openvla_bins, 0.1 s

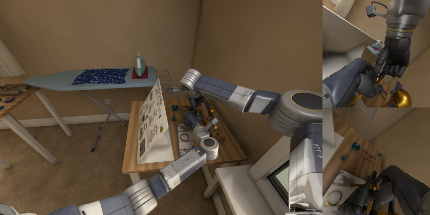R 186 11 664, 28 84 47, 27 -54 80, 11, tips 15 28 124, 15 65 125, 6 43 74, -10 40 66, -21 39 60. L 187 18 665, 48 -40 78, 86 38 -33, 18, tips 15 -24 124, 16 -70 126, 7 -44 74, -10 -41 65, -21 -40 59. Base. Head 4 39. Camera 1363, 0 -77 -64

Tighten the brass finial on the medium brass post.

128 128 128 128 128 128 0 129 135 124 129 122 124 128 128 128 128 128 128 128 128 128 128 128 128 128 128 128 48 128 128 128 128 128 128 128 128 128 128 128 128 128 128 128 128 128 128 128 128
